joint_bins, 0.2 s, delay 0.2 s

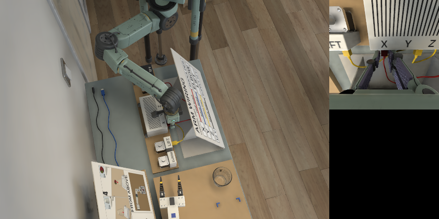R joints 35 107 -90 103 107 -86 -49, 698 151 60, 0 0 -100, -90 -44 0, 21. Torso joints 571. Base. Camera 1286 298 1504, -40 -12 -91, -24 97 -2

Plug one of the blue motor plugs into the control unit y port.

131 132 136 123 142 127 122 58 128 128 128 128
